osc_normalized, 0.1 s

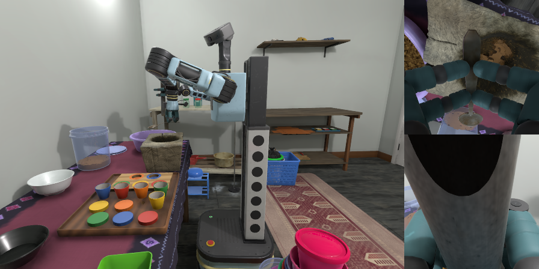R 525 -322 1076, 95 31 -5, 31 -95 0, 0, tips 19 12 115, 19 -17 84, -19 -20 80, -19 10 103. L 350 -21 908, 9 -7 -99, -39 91 -10, 3, tips 18 9 107, 19 -10 107, -19 -8 109, -19 8 109. Base. Camera 118 1118 1106, 5 -97 -22, -100 -5 -2

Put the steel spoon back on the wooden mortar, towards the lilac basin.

[0.000, 0.000, 0.000, 0.000, 0.000, 0.000, 1.00, 0.000, 0.000, 0.000, 0.000, 0.000, 0.000, 0.000, 0.000, 0.000, 0.000, 0.000, 0.000, -0.002, -0.073, -0.080, 0.049, -0.030, -0.072, 1.00, 0.000, 0.000, 0.000, 0.000, 0.000, 0.000, 0.000, 0.000, 0.000, 0.000, 0.000, 0.000, 0.000, 0.000, 0.000]
